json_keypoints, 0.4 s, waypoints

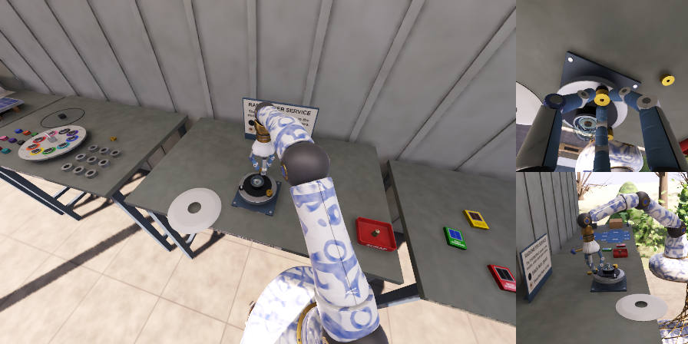R 537 310 93, -12 -1 -99, -11 -99 2, 24, tips 0 -19 146, 16 11 146, -18 10 147. Base. Head 17 48. Camera 15 174 673, 64 19 -74, 29 -96 0
{"arm": {"points": [551.1, 310.9, 212.4, 539.1, 331.9, 92.8, 534.2, 288.4, 93.7], "thumb": [0.0, -19.1, 146.0], "index": [16.2, 10.8, 145.5], "middle": [-18.5, 10.1, 147.5]}, "base": [0.0, 0.0, 0.000], "head": [0.289, 0.839]}

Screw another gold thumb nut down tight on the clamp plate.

{"arm": {"points": [551.0, 310.3, 214.7, 517.8, 326.0, 97.8, 555.1, 293.5, 93.4], "thumb": [0.0, -22.3, 146.6], "index": [19.2, 11.4, 146.3], "middle": [-20.6, 11.7, 146.8]}, "head": [0.287, 0.839]}
